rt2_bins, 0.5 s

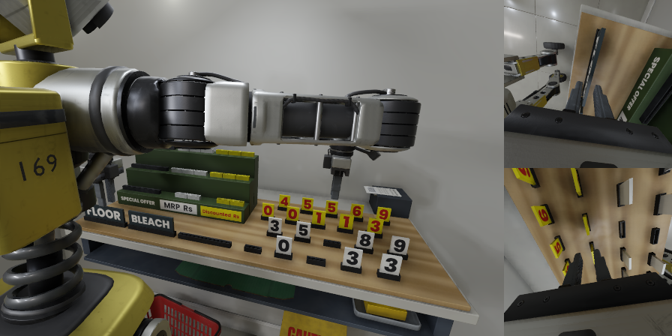R 401 -524 130, 0 3 -100, -99 17 0, 22. L 329 157 93, 0 0 -100, 98 -17 0, 22. Base. Camera -298 -344 399, 96 10 -28, 11 -99 2

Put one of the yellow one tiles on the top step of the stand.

0 117 100 101 123 129 128 205 128 128 128 128 128 128 204 128 128 128
